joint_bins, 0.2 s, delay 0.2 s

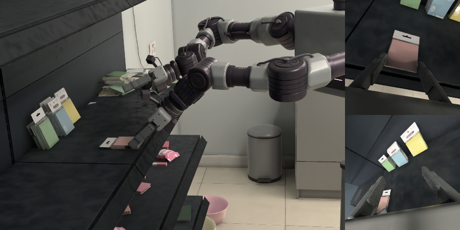R joints 38 86 -53 126 -4 -55 -53, 569 -460 99, 91 -27 -30, -40 -76 -51, 94. L joints 82 -8 -83 59 -43 -24 -84, 669 -242 16, 53 -52 -67, -71 -71 0, 78. Torso joints 892. Camera 1451 1157 568, -52 -80 -29, -83 56 -6

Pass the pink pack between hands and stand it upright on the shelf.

128 128 128 128 128 128 128 231 132 129 130 131 126 129 128 169 128
